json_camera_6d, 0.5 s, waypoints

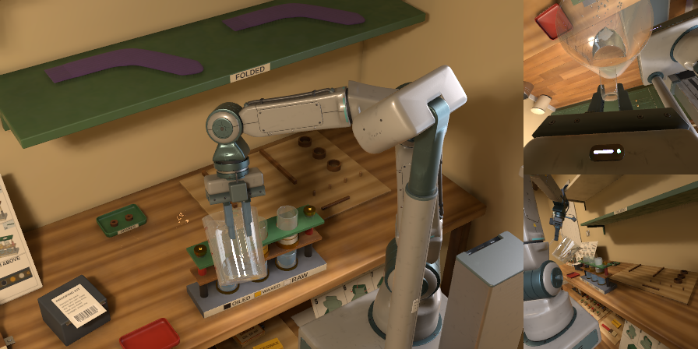R -44 113 1502, 10 95 31, 97 -17 20, 22. Base. Camera 1328, -1 -80 -60
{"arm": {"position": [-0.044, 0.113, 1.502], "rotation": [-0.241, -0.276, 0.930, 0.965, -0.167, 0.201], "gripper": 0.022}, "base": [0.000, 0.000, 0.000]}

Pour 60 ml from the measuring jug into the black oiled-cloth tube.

{"arm": {"position": [-0.043, 0.113, 1.496], "rotation": [-0.244, -0.306, 0.920, 0.965, -0.168, 0.201], "gripper": 0.000}, "base": [0.000, 0.000, 0.000]}
